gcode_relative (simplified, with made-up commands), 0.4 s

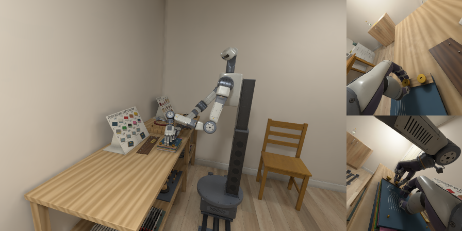R 432 311 49, 13 66 -75, 14 73 67, 8, tips 16 38 121, 24 61 125, 7 61 125, -10 40 66, -21 39 59. L 439 433 55, 0 1 -100, 30 -95 -1, 16, tips 14 -31 124, 24 -62 126, 6 -61 125, -9 -40 61, -21 -40 55. Base. Camera 41 1583 590, 29 -93 -25, -95 -31 5

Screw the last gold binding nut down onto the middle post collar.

T1 G91 G1 X0.0 Y0.0 Z0.0 A0.0 B0.0 C0.0 S38.3
T1 M100 (thumb) -1.1 -0.7 0.0
T2 G91 G1 X0.4 Y-0.3 Z-0.1 A-0.2 B0.3 C-46.6 S0.4
T2 M100 (thumb) -0.3 1.3 -0.3
T2 M100 (index) 0.7 -0.2 0.1
T2 M100 (middle) -0.4 0.1 -0.3
T2 M100 (ring) 0.2 -0.4 -2.7
T2 M100 (little) -0.3 -1.2 -2.4
